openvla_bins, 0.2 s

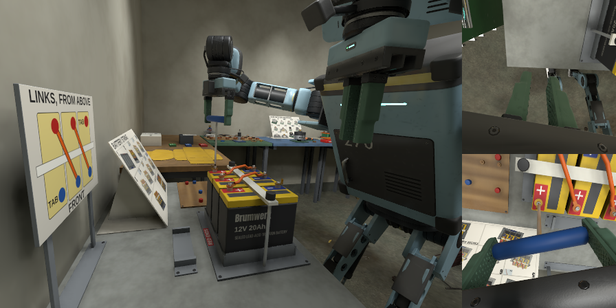R -43 -105 673, -5 98 19, 61 18 -77, 99. L 168 -29 292, -5 98 19, -11 -20 97, 20. Base. Camera 352, 5 -98 -19

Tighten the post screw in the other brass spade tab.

128 132 129 128 126 128 207 128 128 128 128 128 128 46 128 128 128
